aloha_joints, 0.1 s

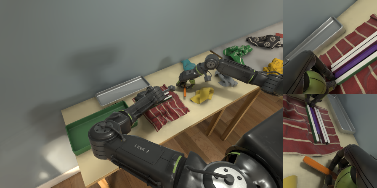R joints 44 38 -46 89 65 -63 -16, 537 -159 800, 0 0 -100, 65 76 0, 4, tips 18 31 106, 19 55 107, 7 45 64, -10 42 58, -22 42 53. L joints 76 32 -98 98 38 -66 80, 538 98 798, -1 0 -100, -100 0 1, 0, tips 15 -38 124, 18 -49 125, 6 -44 68, -10 -41 61, -21 -40 55. Torso joints 381. Base. Camera 53 390 1515, 59 -32 -74, -50 -87 -2
[1.321, 0.555, -1.707, 1.704, 0.671, -1.161, 1.402, 0.00, 0.015, -0.038, 0.124, 0.018, -0.049, 0.125, 0.006, -0.044, 0.068, -0.010, -0.041, 0.061, -0.021, -0.040, 0.055, 0.771, 0.660, -0.810, 1.559, 1.132, -1.100, -0.282, 0.04, 0.018, 0.031, 0.106, 0.019, 0.055, 0.107, 0.007, 0.045, 0.064, -0.010, 0.042, 0.058, -0.022, 0.042, 0.053, 0.381, 0.000, 0.000, 0.000]

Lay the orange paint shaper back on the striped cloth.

[1.323, 0.558, -1.706, 1.706, 0.675, -1.158, 1.396, 0.00, 0.015, -0.043, 0.123, 0.018, -0.049, 0.125, 0.006, -0.044, 0.069, -0.010, -0.041, 0.061, -0.021, -0.040, 0.056, 0.772, 0.658, -0.810, 1.562, 1.127, -1.102, -0.274, 0.00, 0.018, 0.033, 0.104, 0.020, 0.052, 0.106, 0.007, 0.045, 0.064, -0.010, 0.041, 0.058, -0.021, 0.041, 0.053, 0.381, 0.000, 0.000, 0.000]
